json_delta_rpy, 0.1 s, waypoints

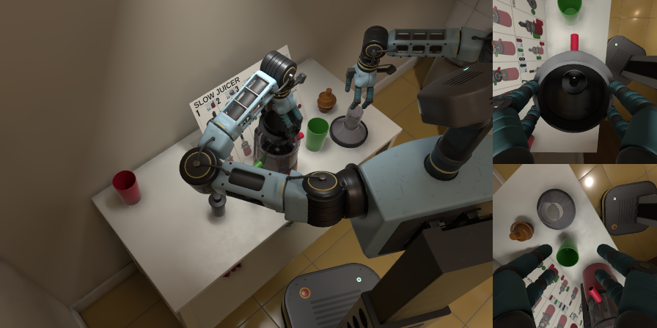R 496 -60 287, 0 2 -100, -99 14 1, 55, tips 19 -35 131, 19 35 131, -19 35 131, -19 -35 131. L 421 212 351, 5 -12 -99, -89 -45 1, 84, tips 19 49 131, 19 -52 131, -19 -52 131, -19 49 132. Base. Camera -301 499 1337, 51 -13 -85, -24 -97 1

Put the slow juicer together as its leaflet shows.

{"right": {"position": {"x": -0.7, "y": 0.4, "z": 0.5}, "rotation": {"roll": -0.2, "pitch": 0.0, "yaw": -0.8}, "thumb": {"thumb_x": 0.0, "thumb_y": -0.2, "thumb_z": 0.0}, "index": {"index_x": 0.0, "index_y": -0.1, "index_z": 0.1}, "middle": {"middle_x": 0.0, "middle_y": 0.4, "middle_z": 0.0}, "ring": {"ring_x": 0.0, "ring_y": -0.4, "ring_z": 0.0}}, "left": {"position": {"x": 1.3, "y": -0.7, "z": -42.8}, "rotation": {"roll": -0.7, "pitch": -0.7, "yaw": 1.0}, "grip": 0.62, "thumb": {"thumb_x": -0.5, "thumb_y": -20.9, "thumb_z": -0.8}, "index": {"index_x": 0.0, "index_y": 33.4, "index_z": -2.0}, "middle": {"middle_x": 0.0, "middle_y": 33.3, "middle_z": -1.9}, "ring": {"ring_x": 0.0, "ring_y": -31.9, "ring_z": -3.0}}, "base": {"forward": 0.2, "left": 0.2, "turn_left": 0.0}}
